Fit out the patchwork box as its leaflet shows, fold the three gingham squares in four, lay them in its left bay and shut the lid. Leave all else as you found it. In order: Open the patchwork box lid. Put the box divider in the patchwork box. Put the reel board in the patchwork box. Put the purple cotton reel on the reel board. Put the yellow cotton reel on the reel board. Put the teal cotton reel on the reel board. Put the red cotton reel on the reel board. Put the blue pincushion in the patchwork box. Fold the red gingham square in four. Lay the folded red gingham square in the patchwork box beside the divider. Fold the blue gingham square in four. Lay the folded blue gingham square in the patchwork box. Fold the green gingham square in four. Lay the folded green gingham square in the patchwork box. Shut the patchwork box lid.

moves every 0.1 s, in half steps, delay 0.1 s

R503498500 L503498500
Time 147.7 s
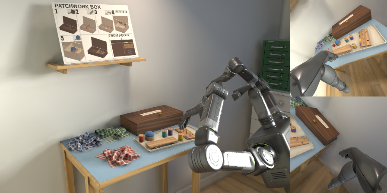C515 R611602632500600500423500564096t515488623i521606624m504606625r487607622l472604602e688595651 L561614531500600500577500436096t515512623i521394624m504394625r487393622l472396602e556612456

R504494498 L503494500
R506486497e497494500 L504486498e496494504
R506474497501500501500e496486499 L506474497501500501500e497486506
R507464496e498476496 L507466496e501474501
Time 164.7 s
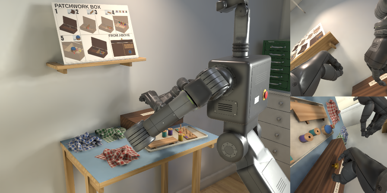C515 R525624621469585543419499442032t515514624i515579625m506543574r490540566l479539559e632587638 L504597594453542578521591464000t515462625i521449626m504449626r488449622l472447609e497598476

L501498499t501486495i499508497m500503498
Lt502485494i499509496m500504498
Lt501492497i500505498m500502499
L503496497t501498499i500503499m499500500
Li500502499m500499500
Lm501500500
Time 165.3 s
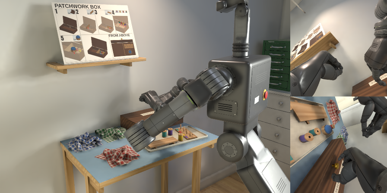C515 R525624621469585543419499442032t515514624i515579625m506543574r490540566l479539559e632587638 L504597594453542578521591464000t515458624i521449626m504451625r488449622l472447609e497598476

Lm501500500
Lm500501500
Rt500505500i500496500
R499500499
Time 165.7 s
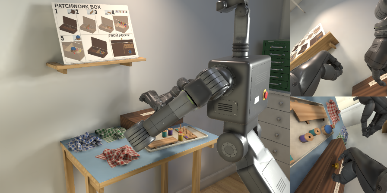C515 R525624621469585543419499442032t515514624i515579625m506543574r490540566l479539559e632587638 L504597594453542578521591464000t515459624i521449625m504450625r488449622l472447609e497598476

R496500499t500505500i500496500
R494500500t500504500i500496500
Rt500501500i500499500
R499500499t501509499i501491499m500500498r500500498l500500499
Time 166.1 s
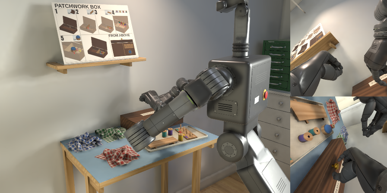C515 R524624622469585543419499442024t515520624i515574625m506543574r490540566l479539559e632587638 L504597594453542578521591464000t515459624i521449625m504450625r488449622l472447609e497598476

Rt500499500i500501500m500501500r500499500l501500500
R501498499t500506499i500494499m500500499r500500499l500500499
Rt499499501i499501501m500500501r500500501l500500501
Rt500503501i500498501 Li500503499
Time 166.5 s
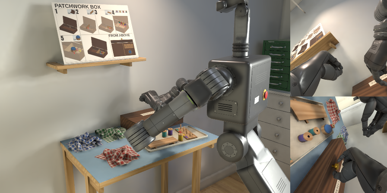C515 R524624622469585543419499442018t515524624i515570624m506544573r490540565l479539559e631587638 L504597594453542578521591464000t515459624i521449625m504450625r488449622l472447609e497598476

Rt500502501i500498501
Rt500505500i500495500
Rt500506500i500495500
Rt500506500i500495500
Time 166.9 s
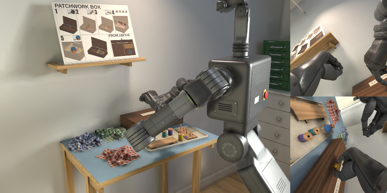C515 R524624622469585543419499442013t515527625i515567625m506543574r490540566l478539560e632587638 L504597594453542578521591464000t515459624i521449625m504451625r488449622l472447609e497598476

Rt500500499i500495500
Ri500495500
Rt500499500i500494500
Rt501505499i501495498
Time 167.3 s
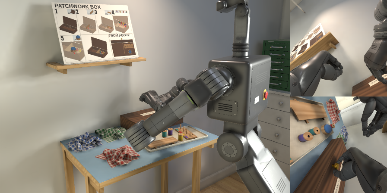C515 R524624622469585543419499442010t515528624i515563626m506543574r490540566l478539560e632587638 L504597594453542578521591464000t515459624i521449625m504451625r488449622l472447609e497598476

Rt501514497i502488496m500500497r500500497l501500498
Rt501516496i502487495
Rm500500497r500500497l501501497
Rt501515496i502486495m500500497r500500497l501500497
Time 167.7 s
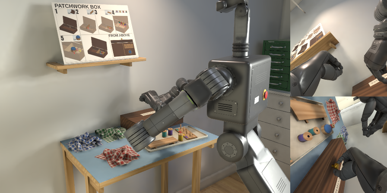C515 R524624622469585543419499442007t515530624i516560625m506544571r490540563l479539558e631587638 L504597594453542578521591464000t515459624i521449625m504451625r488449622l472447609e497598476

Rt502516496i503485495m500500497r500500497l501500497
Rt502516495m500500497r500500497l500500498
Rt502517495i503484494m500500497r500500497l500500498
Rt502518494i503482493m500500497l500500498
Rt502521492i503479491m500500497r500501497l500501498
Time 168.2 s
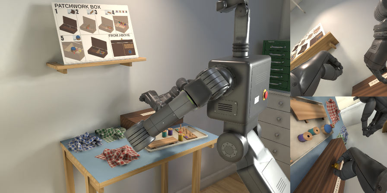C515 R524624622469585543419499442007t515530624i516560625m507544568r490540560l479540554e632587638 L504597594453542578521591464000t515459624i521449625m504451625r488449622l472447609e497598476

R501496499t502523492i503478491m500500497l500501498
R501492499t503525491i504476490
R500484500499500499500m500501498r500501499l500501499
R500480500l500501499
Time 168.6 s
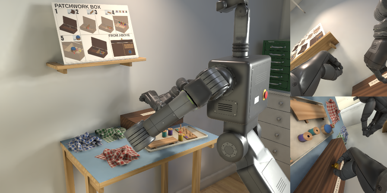C515 R524624622469585543419499442006t515531624i515560625m507544564r490541557l479540552e631587638 L504597594453542578521591464000t515459624i521449625m504451625r488449622l472447609e497598476

R500480500499500499500
R499482501499500499500r499501499
R499480501499500499500
R500482503499500499500
